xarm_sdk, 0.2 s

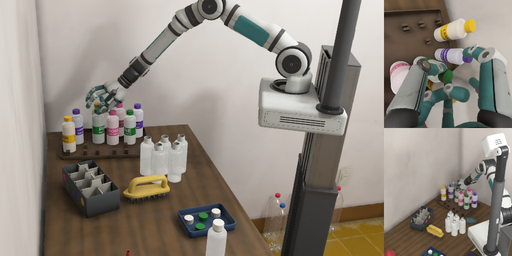R 822 -48 153, 63 27 -73, 58 -79 21, 50, tips 0 -20 145, 55 -18 147, 34 46 146, -13 18 148, 20 7 93. Base. Camera 226 1565 854, 11 -90 -41, -99 -15 6
arm.set_servo_cartesian([821.8, -48.4, 153.1, 163.6, -40.8, 47.0])
arm.set_gripper_position(267)
arm.move_thumb(0.0, -19.8, 145.1)
arm.move_index(54.8, -17.5, 147.1)
arm.move_middle(33.6, 46.2, 146.4)
arm.move_ring(-12.5, 17.6, 147.6)
arm.move_little(20.0, 6.6, 93.2)
base.move(0.0, 0.0, 0.0)

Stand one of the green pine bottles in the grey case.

arm.set_servo_cartesian([821.3, -48.6, 157.0, 163.7, -40.9, 47.0])
arm.set_gripper_position(188)
arm.move_thumb(0.0, -11.3, 140.5)
arm.move_index(54.8, -17.6, 147.2)
arm.move_middle(33.3, 45.7, 146.3)
arm.move_ring(-5.7, 5.5, 141.2)
arm.move_little(20.1, 6.6, 93.0)
